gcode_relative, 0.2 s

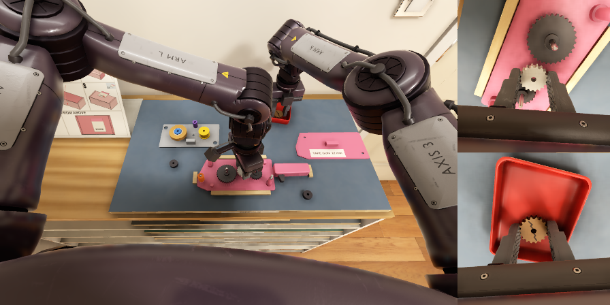R 656 -117 35, 0 0 -100, 20 -98 0, 34. L 407 -5 55, 0 0 -100, 88 47 0, 33. Base. Camera 126 7 585, 53 5 -85, 10 -99 0

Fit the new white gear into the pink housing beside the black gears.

T1 G91 G1 X0.0 Y0.0 Z0.0 A0.0 B0.0 C0.0 S24.4
T2 G91 G1 X-0.1 Y0.8 Z-8.4 A0.0 B0.0 C0.0 S23.8
